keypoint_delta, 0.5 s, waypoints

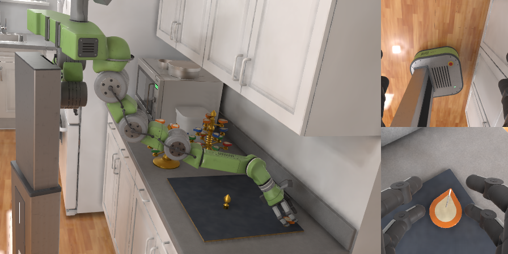R 502 845 1429, 69 71 -14, -19 0 -98, 46, tips 18 -31 147, 18 31 147, -18 31 147, -18 -31 147. L -568 765 2067, 0 100 0, 92 0 39, 126, tips 18 74 147, 18 -74 147, -18 -74 147, -18 74 147. Base. Camera 893, 4 35 94, 99 -13 0

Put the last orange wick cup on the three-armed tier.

R499499501499500496501500504m500481496r500519496 L500500500500500500500500500 B500500500
